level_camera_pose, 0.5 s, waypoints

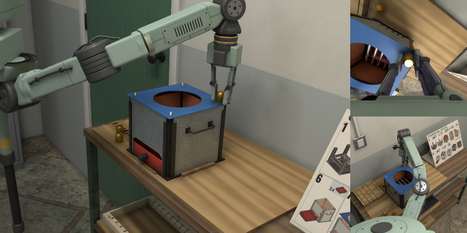R 143 383 1073, 0 100 0, 91 0 -42, 25. Base. Camera 600, 1 39 92, 100 -4 0
R536596518500600500591500458025 B500500500

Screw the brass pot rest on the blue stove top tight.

R536596518500600500506500400000
